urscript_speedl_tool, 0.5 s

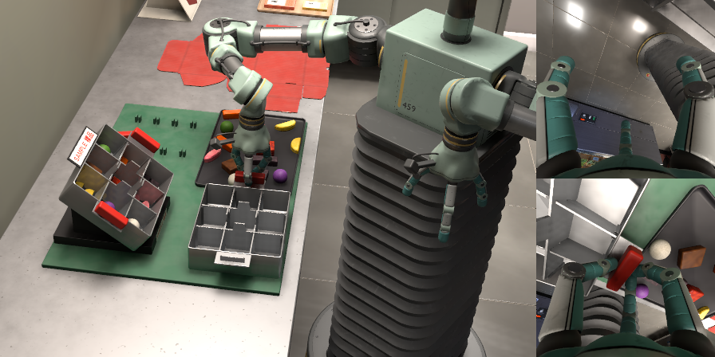R 7 1171 1603, 0 100 -1, 10 1 99, 19, tips 0 -21 145, 7 14 142, -7 14 142. L 377 949 1218, 0 100 0, -76 0 65, 142, tips 0 82 147, 71 -41 147, -71 -41 147. Base. Camera 1259, 3 59 81, 100 -4 0

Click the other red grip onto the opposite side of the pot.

speedl(in_tool([0.014, 0.009, -0.052, 0.00, 0.00, 0.10]), a=5) # right
rq_move(189) # right
set_thumb([0.000, -0.009, 0.003]) # right
set_index([0.030, 0.000, 0.008]) # right
set_middle([-0.033, 0.003, 0.011]) # right
speedl(in_tool([-0.002, 0.001, -0.001, 0.00, 0.00, 0.00]), a=5) # left
rq_move(0) # left
set_thumb([0.000, 0.000, 0.000]) # left
set_index([0.000, 0.000, 0.000]) # left
set_middle([0.000, 0.000, 0.000]) # left
set_base([0.000, 0.000, 0.000])
